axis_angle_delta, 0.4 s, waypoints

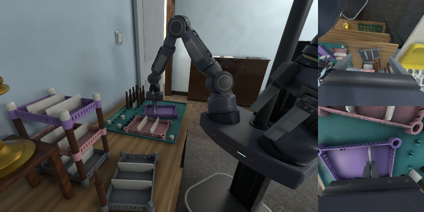R 265 -524 810, -7 -11 -99, 86 -52 0, 3. L 337 156 1104, 29 -29 -91, 71 70 0, 110. Base. Camera 683 299 1273, -43 -79 -43, -88 48 0

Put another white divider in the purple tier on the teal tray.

right position: 0.0 0.0 -0.9; rotation: -0.18 -0.12 -0.98 0.1; gripper: 0.0
left position: 0.0 0.0 0.0
base: 0.0 0.0 0.0
